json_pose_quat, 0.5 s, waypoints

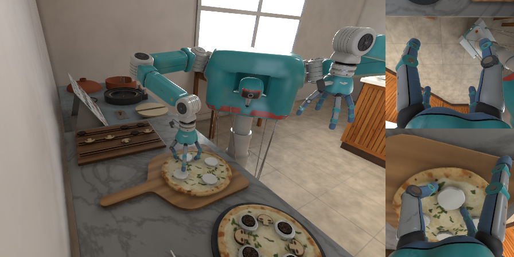R 444 -213 894, 0 0 -100, -19 98 0, 64, tips 0 -37 124, 93 0 112, 0 40 123, -95 0 110. L 435 217 1137, 0 0 -100, 0 -100 0, 126, tips 0 73 123, 73 0 123, 0 -73 123, -73 0 123. Base. Camera 1115 -53 1375, -87 -18 -46, -23 97 6
{"right": {"position": [0.444, -0.213, 0.894], "rotation": [0.000, 0.098, -0.995, 0.000], "gripper": 0.064, "thumb": [0.000, -0.037, 0.124], "index": [0.093, 0.000, 0.112], "middle": [0.000, 0.040, 0.123], "ring": [-0.095, 0.000, 0.110]}, "left": {"position": [0.435, 0.217, 1.137], "rotation": [0.000, 1.000, 0.000, -0.001], "gripper": 0.126, "thumb": [0.000, 0.073, 0.123], "index": [0.073, 0.000, 0.123], "middle": [0.000, -0.073, 0.123], "ring": [-0.073, 0.000, 0.123]}, "base": [0.000, 0.000, 0.000]}

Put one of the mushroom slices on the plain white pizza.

{"right": {"position": [0.443, -0.218, 0.913], "gripper": 0.062, "thumb": [0.000, -0.036, 0.124], "index": [0.096, 0.000, 0.109], "middle": [0.000, 0.037, 0.123], "ring": [-0.096, 0.000, 0.109]}, "left": {"position": [0.435, 0.216, 1.137]}}
